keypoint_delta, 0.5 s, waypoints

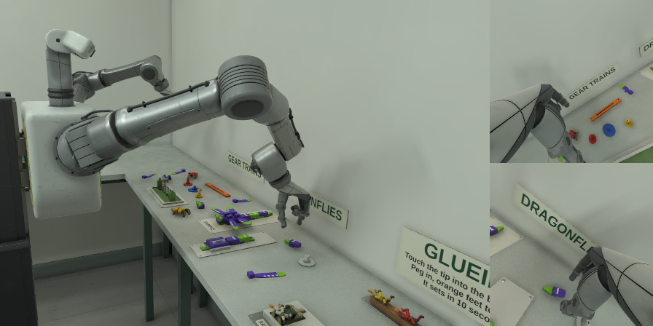R 162 458 1101, -1 100 -1, 89 1 45, 25, tips 14 22 134, 17 80 135, 7 47 80, -11 44 71. L -273 239 1626, 0 100 0, -85 0 -52, 73, tips 9 10 133, 16 -112 134, 6 -47 80, -11 -44 72. Base. Camera 545, 1 25 97, 100 -4 0

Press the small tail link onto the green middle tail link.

R522526495510500500493498509t500500500i500500500m500500500r500500499 L500500500497501498505500502t500500500i500500501m500499501r500500500 B500500500
